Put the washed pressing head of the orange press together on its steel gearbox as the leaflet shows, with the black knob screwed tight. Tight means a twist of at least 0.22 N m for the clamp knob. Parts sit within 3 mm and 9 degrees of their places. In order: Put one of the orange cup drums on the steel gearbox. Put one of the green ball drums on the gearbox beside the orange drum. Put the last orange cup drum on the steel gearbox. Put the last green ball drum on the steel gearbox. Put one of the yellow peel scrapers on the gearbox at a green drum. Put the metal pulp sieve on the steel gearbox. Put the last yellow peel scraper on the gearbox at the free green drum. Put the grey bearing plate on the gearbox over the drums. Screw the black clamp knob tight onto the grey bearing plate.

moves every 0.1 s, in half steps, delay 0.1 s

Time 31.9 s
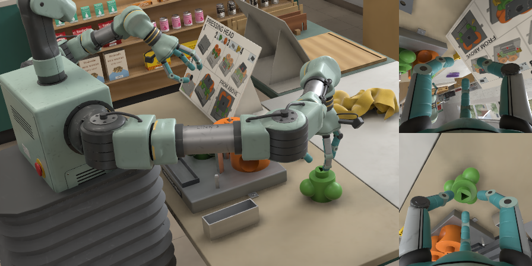C529 R554708582500600500419500441050t500467646i529517646m471517646e524652518 L471685695565576498496506600051t500533646i529483647m471483647e367664703

hold
R499498502
hold
hold
hold
hold
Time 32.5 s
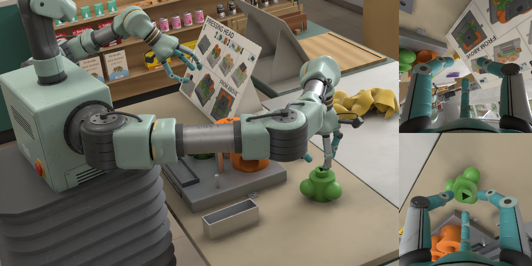C529 R554709582500600500419500441050t500467646i529517646m471517646e524652518 L471685695565576498496506600051t500533646i529483647m471483647e367664703

R498516499t500504500i497497500m504498500
R498534499502500501500
R498546499i496498500
R498542499t500504500i496498500m503498500
R498528499i496498500m503498500
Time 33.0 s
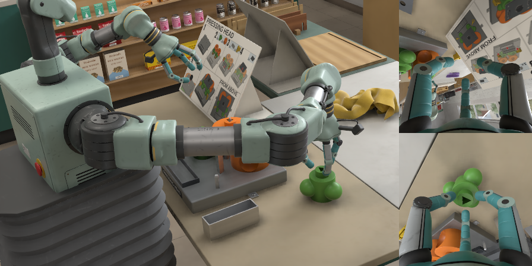C529 R554715582500600500419500441041t500472646i524514646m475514646e523656518 L471685695565576498496506600051t500533646i529483647m471483647e367664703

Rt500504500i496498500m503498500
Rt500504500i496498500m503498500
Ri496498500m503498500
Rt500499500i499499500m499500500
Rt500511496i485491493m515491493
Rt500524488i471483481m530483481
Rt500528485i466481475m534481476
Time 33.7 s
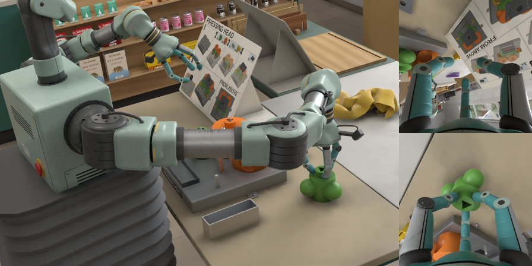C529 R554717582500600500419500441030t500477646i519511646m479512646e523657518 L471685695565576498496506600051t500533646i529483647m471483647e367664703

Rt500527484m534481475
Rt500527484i466481474m534480475
R497494498t500527484i466480473m535480474
R497492498t500528484i465479472m535479473
R497484498t500528483m536479472
R497472498t500529483i464479471
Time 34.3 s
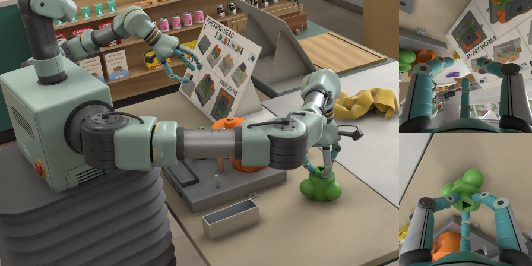C529 R554717582500600500419500441029t500478645i519511646m480512645e523656518 L472685695565576498496506600051t500533646i529483647m471483647e367664703

R492454501500498500500i463479470m537478471
R483436505500496500500t500529482m537478470
R462414513500494500500
R437400521500492500500
R411398532500488500500
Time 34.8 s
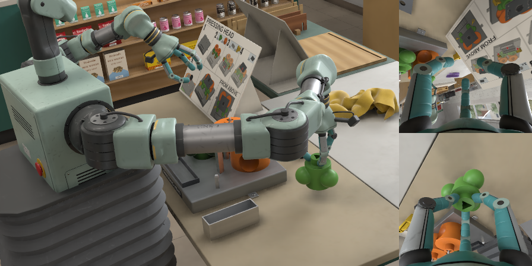C529 R549703584500600500421500439028t500479645i519511646m480512645e524649518 L472685695565576498496506600051t500533646i529483647m471483647e367664703

R393404538500486500500
R382416542500484500500e499466533
R377424543500484500500 Le508510499
R373432545500484500500
R370438545499484502500
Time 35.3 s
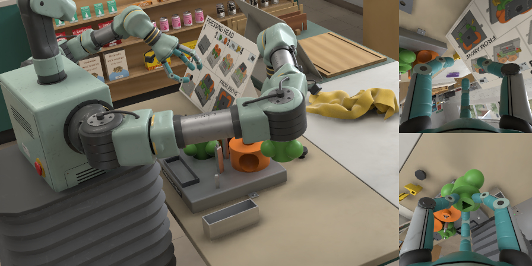C529 R525686594501600501428501430028t500479645i519512646m480512645e524641524 L471685695565576498496506600051t500533646i529483647m471483647e368665703

R369446546499484502500
R366452547499484502500
R366464547500484500500
R370474545500486500500
R393496535
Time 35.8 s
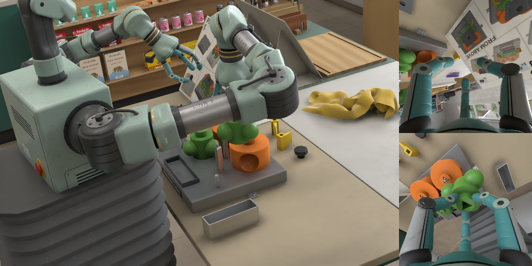C529 R498678604501600500437500423028t500479645i519512646m480512645e521636541 L471685696565576498496506600051t500533646i529483647m471483647e368665703

R420514526500494503500
R454520512
R479516504
hold
Rt500529483i464478469
